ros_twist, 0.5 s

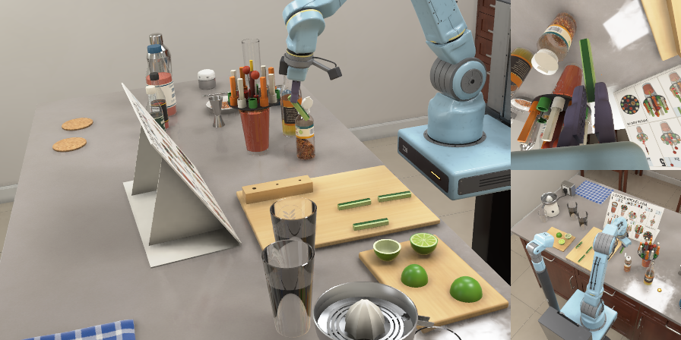R 534 68 198, 12 -16 -98, 42 90 -10, 11. Base. Camera 930 1490 714, -18 -89 -43, -97 23 -8

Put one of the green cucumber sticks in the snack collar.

twist: {linear: {x: -0.005, y: -0.198, z: 0.103}, angular: {x: -0.29, y: -0.69, z: -0.26}}
gripper: {position: 0.007}
cmd_vel: {linear: {x: 0.000, y: 0.000}, angular: {z: 0.000}}
